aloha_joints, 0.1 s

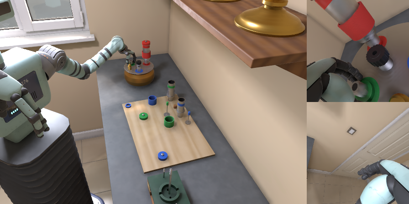R joints 124 67 -70 69 135 -121 73, 496 -261 632, 0 0 -100, 100 0 0, 81, tips 13 -10 103, 18 89 104, 3 90 105. L joints -11 41 72 79 48 -93 38, 96 807 126, 1 0 -100, -21 -98 0, 45, tips 12 -10 105, 20 -68 105, 6 -68 105. Torso joints 353. Base. Camera 841 -446 920, -33 71 -62, 91 42 0
[-0.190, 0.723, 1.259, 1.383, 0.836, -1.622, 0.658, 0.56, 0.012, -0.010, 0.105, 0.020, -0.068, 0.105, 0.006, -0.068, 0.105, 2.159, 1.167, -1.229, 1.209, 2.353, -2.110, 1.266, 1.00, 0.013, -0.010, 0.103, 0.018, 0.089, 0.104, 0.003, 0.090, 0.105, 0.353, 0.000, 0.000, 0.000]

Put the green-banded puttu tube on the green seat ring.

[-0.188, 0.727, 1.262, 1.390, 0.842, -1.637, 0.664, 0.56, 0.013, -0.010, 0.105, 0.020, -0.068, 0.105, 0.006, -0.068, 0.105, 2.159, 1.167, -1.229, 1.209, 2.353, -2.110, 1.265, 1.00, 0.013, -0.010, 0.103, 0.018, 0.089, 0.104, 0.003, 0.090, 0.105, 0.353, 0.000, 0.000, 0.000]
